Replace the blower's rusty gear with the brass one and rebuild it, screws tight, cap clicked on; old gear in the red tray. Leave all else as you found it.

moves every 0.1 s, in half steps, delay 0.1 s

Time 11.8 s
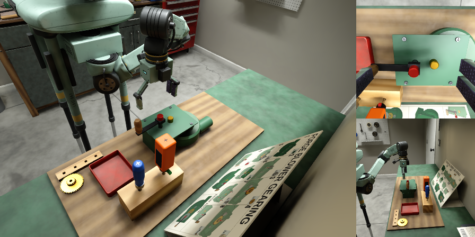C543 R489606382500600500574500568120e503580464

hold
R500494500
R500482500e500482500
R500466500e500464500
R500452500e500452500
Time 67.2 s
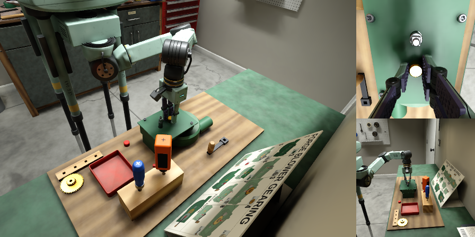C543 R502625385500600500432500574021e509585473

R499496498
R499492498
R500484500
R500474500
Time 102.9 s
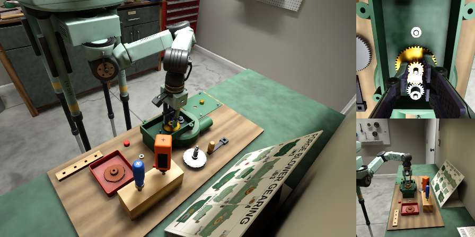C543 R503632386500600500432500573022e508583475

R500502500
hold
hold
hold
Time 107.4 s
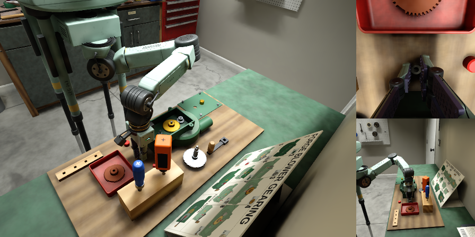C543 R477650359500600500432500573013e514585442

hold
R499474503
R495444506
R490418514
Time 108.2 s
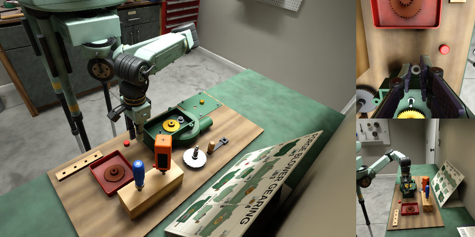C543 R474626365500600499432501573013e511576446

R484408551
R492418555
R503430558
R519454555
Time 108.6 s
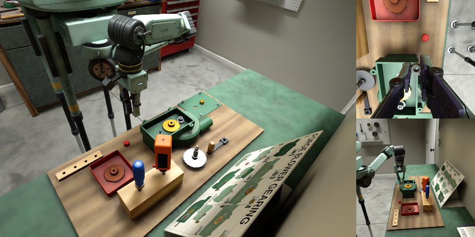C543 R472606377500600499432501573013e507569457

R534480548
R550508539
R564530530
R577552520e508544539
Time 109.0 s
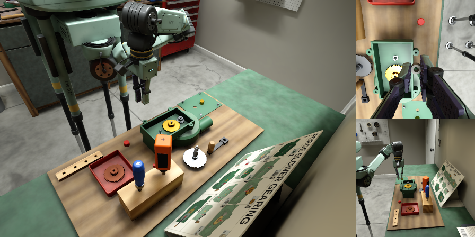C543 R481606385500600499432500573013e508575467

R583564512e497524543
R579570505e494518535
R571566499
R555556495
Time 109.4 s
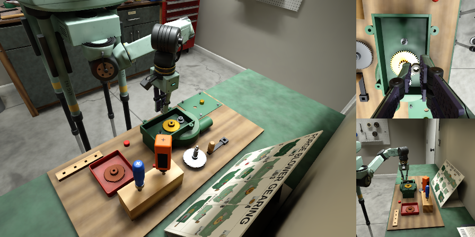C543 R496618387499600500432499573013e507579473

R538540494
R518522497
hold
hold
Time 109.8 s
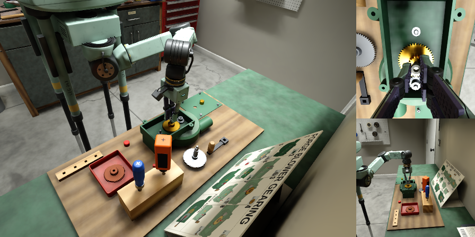C543 R503626386500600500432500573013e509584474

hold
R502506499
R502514499
R500520500
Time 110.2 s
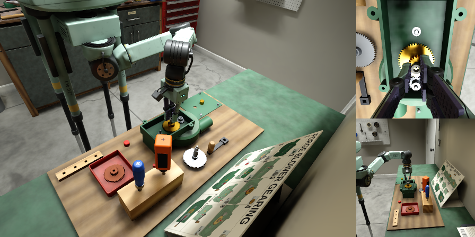C543 R503627386500600500432500573013e509584474

R498520501
R500514500
hold
hold
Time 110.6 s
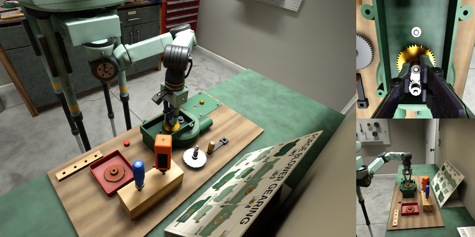C543 R503630386500600500432500573013e509586475

R500502500500502500519
hold
hold
hold
hold
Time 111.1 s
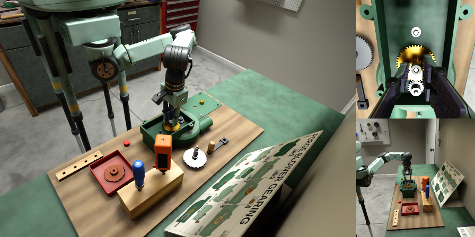C543 R503630386500600500433500574026e509586475

hold
R502492499500498500503
R503478497
R510470486
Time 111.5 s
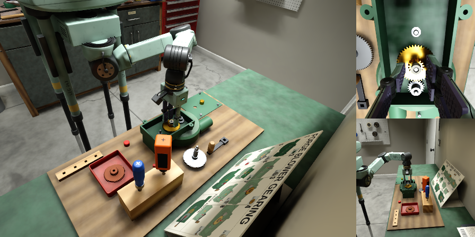C543 R503629386500600500432500574033e509586475

R524472470
R543480449
R560486431
R571494417
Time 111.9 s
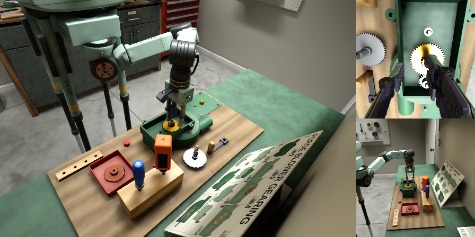C543 R508624380500600500432500573036e510583468

R571504417
R561508427
R546510446
R529510466
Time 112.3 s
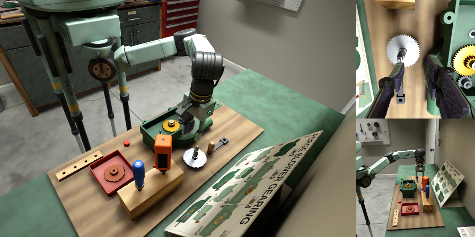C543 R523624362499600500432499573036e514583448

R512506486
hold
hold
R500524500
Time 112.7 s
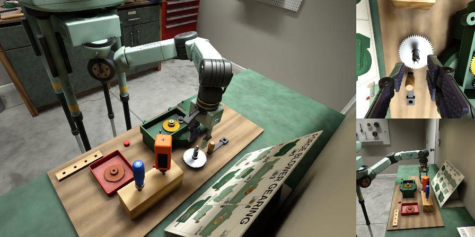C543 R526625359500600500432500573036e514584447

R503548501
R503560501
R500556500
R498546501
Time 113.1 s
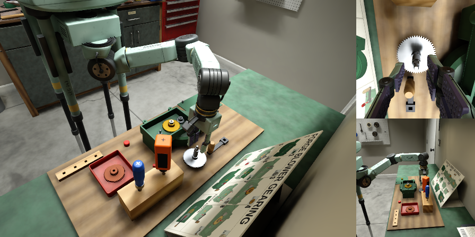C543 R526634359500600500432500573036e515589448

R500534500
R501518502
hold
R500500500
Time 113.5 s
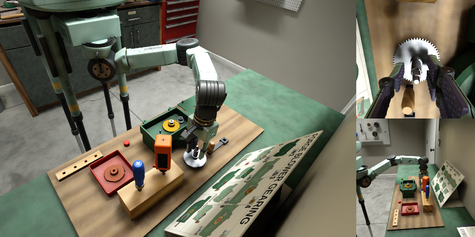C543 R526640359500600500432500573036e516591449

R499500498500502500465
hold
R500500500
hold
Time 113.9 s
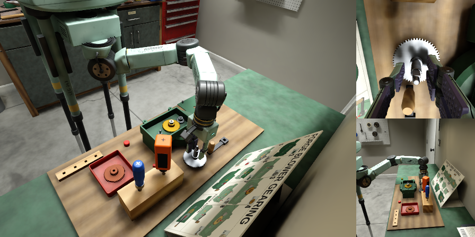C543 R526640359500600500433500574029e516591448

hold
hold
hold
hold
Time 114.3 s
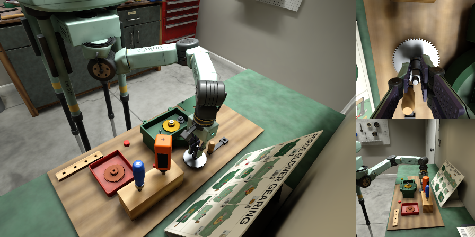C543 R526640359500600500433500574015e516591449

hold
hold
hold
hold
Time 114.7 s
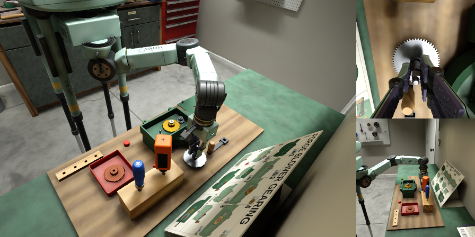C543 R526640359500600500433500574015e516591448

R497474499
R495444497
R484414497
R472400496
